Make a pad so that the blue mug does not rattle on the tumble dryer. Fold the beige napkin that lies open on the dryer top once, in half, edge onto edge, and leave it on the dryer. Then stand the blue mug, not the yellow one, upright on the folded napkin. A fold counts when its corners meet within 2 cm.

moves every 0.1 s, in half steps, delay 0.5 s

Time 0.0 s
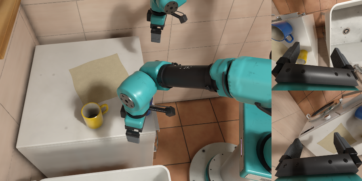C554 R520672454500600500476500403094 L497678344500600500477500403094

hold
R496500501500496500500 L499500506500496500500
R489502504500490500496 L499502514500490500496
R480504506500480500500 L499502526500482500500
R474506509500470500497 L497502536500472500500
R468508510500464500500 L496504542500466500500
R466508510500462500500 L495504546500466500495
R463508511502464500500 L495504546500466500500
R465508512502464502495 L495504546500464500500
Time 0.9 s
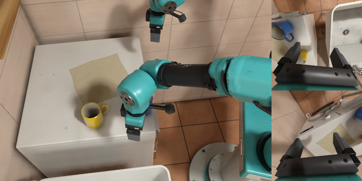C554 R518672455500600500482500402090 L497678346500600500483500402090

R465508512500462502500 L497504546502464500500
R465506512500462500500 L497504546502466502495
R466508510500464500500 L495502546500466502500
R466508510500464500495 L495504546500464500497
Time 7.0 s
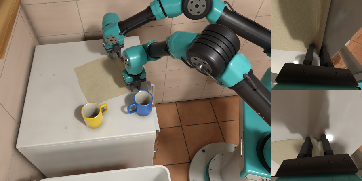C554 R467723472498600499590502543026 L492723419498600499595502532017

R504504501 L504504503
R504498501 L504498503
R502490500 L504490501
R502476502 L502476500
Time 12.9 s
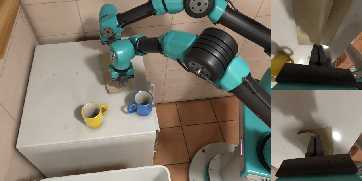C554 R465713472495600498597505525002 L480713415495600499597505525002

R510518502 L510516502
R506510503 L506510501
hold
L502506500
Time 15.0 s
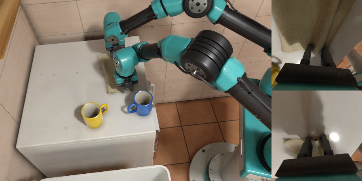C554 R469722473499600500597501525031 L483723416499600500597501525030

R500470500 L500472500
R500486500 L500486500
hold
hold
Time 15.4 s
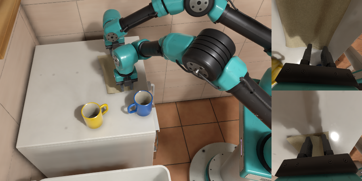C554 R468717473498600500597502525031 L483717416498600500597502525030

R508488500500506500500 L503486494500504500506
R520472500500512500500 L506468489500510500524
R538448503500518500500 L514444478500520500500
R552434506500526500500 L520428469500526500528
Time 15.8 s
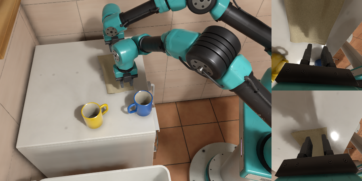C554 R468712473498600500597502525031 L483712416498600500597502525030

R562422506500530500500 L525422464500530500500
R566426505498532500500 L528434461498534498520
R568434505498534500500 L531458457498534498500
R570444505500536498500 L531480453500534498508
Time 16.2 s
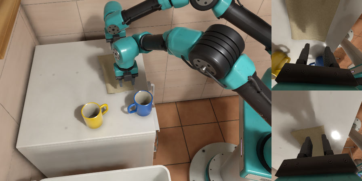C554 R471708473498600500598502519031 L484707414498600500598502520047

R568456505500536498500 L531500453500534498500
R568466507498534498500 L531514453500534498506
R568474507498534500500 L531520453498534498500
R562478506500532500500 L529518457498530500500
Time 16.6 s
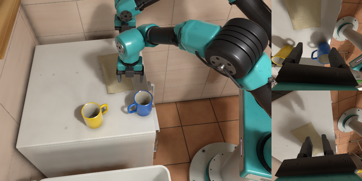C554 R483693474498600500600502499031 L489694407498600500600502499078

R548482503500524498500 L523512468500522500500
R530488502500516498500 L514510478500516500500
R514496501 L506504491
R504500501 L503502496
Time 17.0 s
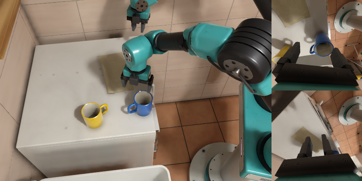C554 R501682476498600500595501469031 L497693395500600500595500470092

hold
hold
R500500500 L500510500
L502522498
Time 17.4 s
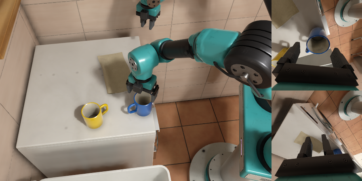C554 R510679476499600501589501454031 L502696389500600500589500455092

L503540496
L503554496
L502558498
L502554498
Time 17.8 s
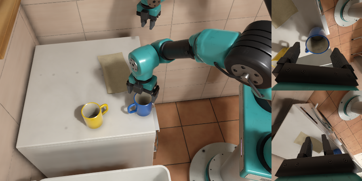C554 R510679476499600500589501454031 L502696389500600500589500455092

L500542498
L500528500
hold
L500504500
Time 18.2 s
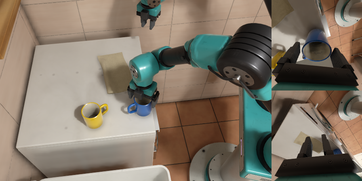C554 R510679476499600500589501454031 L502706388500600500589500455092

L500500500
L500500500500500498460
L500498500500500500460
L500500500500500500460
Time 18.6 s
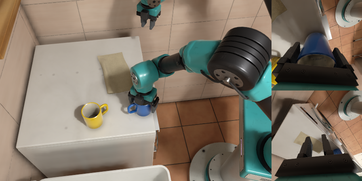C554 R510679476499600501589501454031 L503713388500600500589500455092

L500500500500500500460
L500500500500500500490
L500500500500500500490
L500498500500500500490
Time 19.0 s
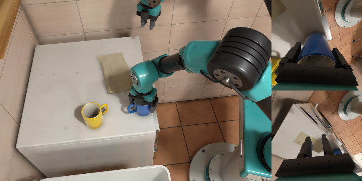C554 R510679476499600500589501454031 L502714388500600500589500455082

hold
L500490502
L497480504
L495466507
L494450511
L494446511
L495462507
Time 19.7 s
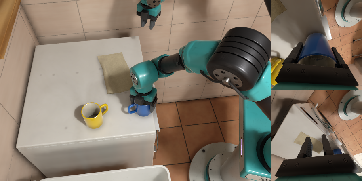C554 R510679476499600500589501454031 L503714388500600500589500455077

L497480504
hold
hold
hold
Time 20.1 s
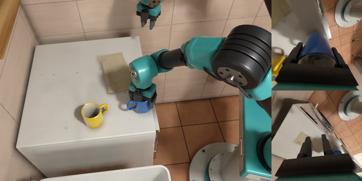C554 R510679476499600500589501454031 L502707390500600500589500455078

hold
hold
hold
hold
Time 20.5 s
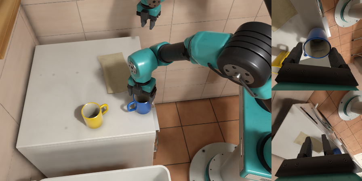C554 R510679476499600500589501454031 L501701391500600500589500455079

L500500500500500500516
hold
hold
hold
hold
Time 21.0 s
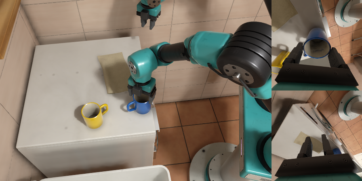C554 R510679476499600500589501454031 L501701391500600500589500455077

L502510500
L504522501
L504540501
L502552500
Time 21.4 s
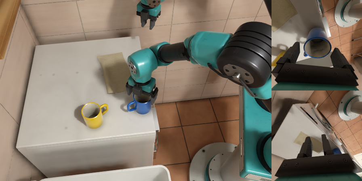C554 R510679476499600500589501454031 L501701391500600500589500455093

L500546500
L500532500
L500518500
hold
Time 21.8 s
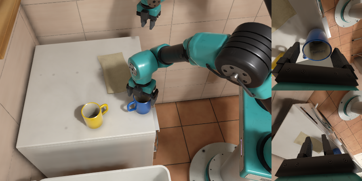C554 R510679476499600500589501454031 L501705391500600500589500455093

hold
L500500500500500500460
L502500500500500500460
L502500500500500500460
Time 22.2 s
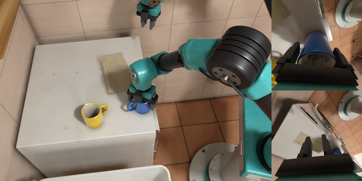C554 R510679476499600501589501454031 L502714391500600500589500455093

L500498500500500500460
L498500500500500500490
L500500500500500500490
L500500500500500500490
L500498500
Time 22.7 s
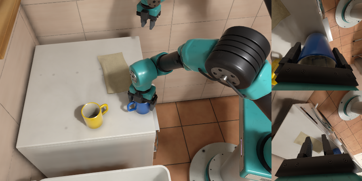C554 R510679476499600500589501454031 L502714391500600500589500455087

L500494500
L498486502
L497476506
L494460509
L494446511
L494452509
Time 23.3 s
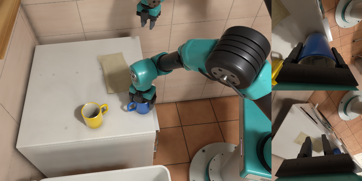C554 R510679476499600500589501454031 L502714391500600500589500455077

L497466507
L497484504
hold
hold
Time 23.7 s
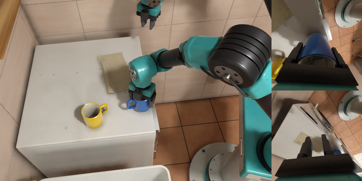C554 R510679476499600500589501454031 L501709392500600500589500455077

L500498500
hold
L495498507
L488498520
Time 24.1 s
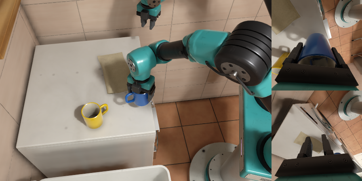C554 R510679476499600500589501454031 L500701394500600500589500455077

L476500538
L465500556
L458500571
L452500578
L449502584
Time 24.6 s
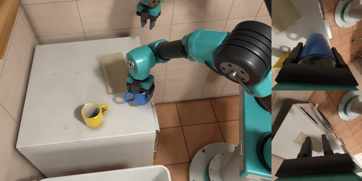C554 R510679476499600501589501454031 L500701394500600500589500455077

L450502582
L449500584
L450500582
L450500578
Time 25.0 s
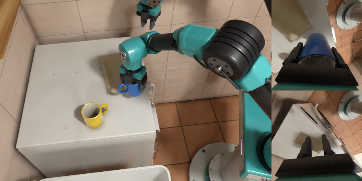C554 R510679476499600501589501454031 L493701406501600500589499455077

L453502576
L461514566
L468532551
L481540527
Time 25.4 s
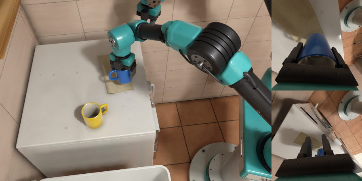C554 R510679476499600501589501454031 L480702426501600500589499455077

L492542511
L498530502
L500522500
L500508500
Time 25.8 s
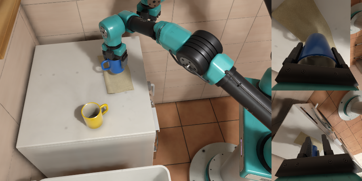C554 R510679476499600501589501454031 L471704440501600500589499455077

hold
hold
L500502500500500500517
hold
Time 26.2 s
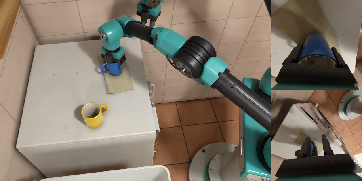C554 R510679476499600501589501454031 L469713444500600500589499455077

hold
hold
hold
L500492500
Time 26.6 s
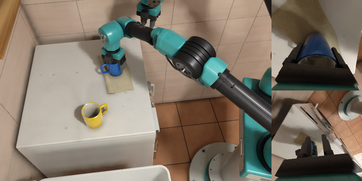C554 R510679476499600500589501454031 L469714444500600500589500455077

L500478500
L500454500
L500432498
L508418489
L521414477
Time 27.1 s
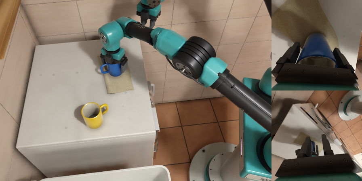C554 R510679476499600500589501454031 L469714444500600500589500455094

L531424465
L541438455
L537456458
L526472472
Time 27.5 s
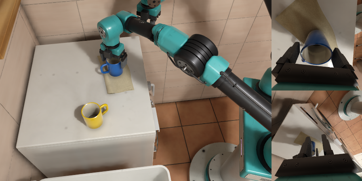C554 R510679476499600500589501454031 L469706444500600500589500455094

L513488486
hold
L500500500
hold
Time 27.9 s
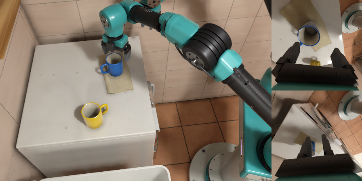C554 R510679476499600500589501454031 L475688437500600500589500455094

hold
hold
hold
hold
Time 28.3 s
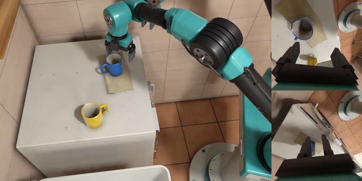C554 R510679476499600500589501454031 L479684433500600500589500455094

hold
hold
hold
hold
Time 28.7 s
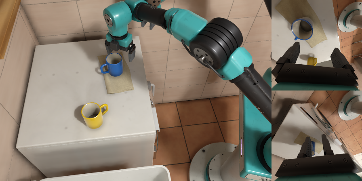C554 R510679476499600500589501454031 L479684433500600500589500455094

hold
hold
hold
hold
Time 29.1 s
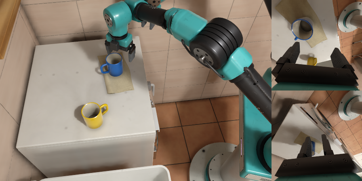C554 R510679476499600500589501454031 L479684433500600500589500455094

done
